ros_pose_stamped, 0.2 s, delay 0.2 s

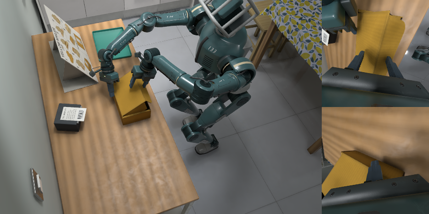R 635 15 870, 6 56 -83, 44 -76 -48, 0. L 505 57 950, 33 0 -94, -94 1 -33, 63. Base. Camera 770 920 2120, -24 -50 -83, -94 34 6
right_pose: {position: {x: 0.6349, y: 0.0150, z: 0.8697}, orientation: {x: -0.933, y: -0.207, z: -0.093, w: 0.279}}
right_gripper: {position: 0.0000}
left_pose: {position: {x: 0.5050, y: 0.0566, z: 0.9497}, orientation: {x: -0.695, y: 0.699, z: -0.116, w: 0.120}}
left_gripper: {position: 0.0626}
base: {forward: 0.0000, left: 0.0000, turn_left: 0.000}

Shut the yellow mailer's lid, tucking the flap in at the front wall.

right_pose: {position: {x: 0.6336, y: 0.0161, z: 0.8687}, orientation: {x: -0.933, y: -0.208, z: -0.090, w: 0.279}}
right_gripper: {position: 0.0003}
left_pose: {position: {x: 0.5081, y: 0.0567, z: 0.9093}, orientation: {x: -0.701, y: 0.706, z: -0.069, w: 0.074}}
left_gripper: {position: 0.0745}
base: {forward: 0.0000, left: 0.0002, turn_left: 0.000}
